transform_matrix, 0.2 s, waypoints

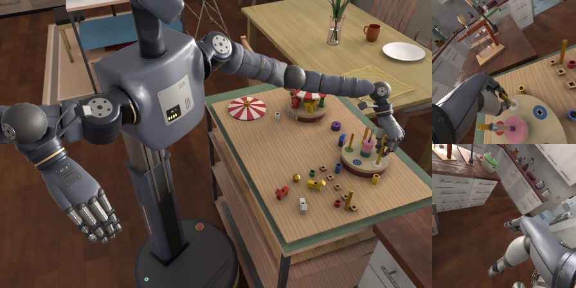R 304 -408 1329, 0 0 -100, 100 0 0, 96, tips 15 -12 123, 21 106 124, 4 106 125, -13 107 122, -28 104 102. L 609 519 974, -3 -17 -98, -94 34 -3, 0, tips 15 -36 125, 16 -58 126, 6 -44 67, -10 -41 59, -22 -40 54. Base. Camera 796 -569 1903, -51 54 -67, 76 65 -5
right matrix: 0.000 1.000 0.000 0.304 1.000 0.000 0.000 -0.408 0.000 0.000 -1.000 1.329; gripper: 0.096; thumb: 0.015 -0.012 0.123; index: 0.021 0.106 0.124; middle: 0.004 0.106 0.125; ring: -0.013 0.107 0.122; little: -0.028 0.104 0.102
left matrix: -0.334 -0.942 -0.034 0.609 -0.926 0.335 -0.172 0.519 0.173 -0.026 -0.985 0.974; gripper: 0.000; thumb: 0.015 -0.036 0.125; index: 0.016 -0.058 0.126; middle: 0.006 -0.044 0.067; ring: -0.010 -0.041 0.059; little: -0.022 -0.040 0.054
base: 0.000 0.000 0.000

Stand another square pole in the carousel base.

left matrix: -0.334 -0.942 -0.034 0.609 -0.926 0.335 -0.172 0.519 0.173 -0.026 -0.985 0.985; gripper: 0.004; thumb: 0.015 -0.033 0.125; index: 0.016 -0.061 0.126; middle: 0.006 -0.044 0.068; little: -0.021 -0.040 0.055
